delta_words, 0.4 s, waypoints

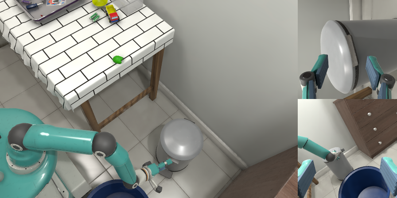R -367 870 -227, 94 7 34, 28 42 -86, 96. L 148 1201 248, 76 49 42, -43 87 -25, 60. Camera 1600, 4 88 47, 100 -5 0

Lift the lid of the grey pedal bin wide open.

R right 0 L right 24 down 16 away 15 tipaway 0
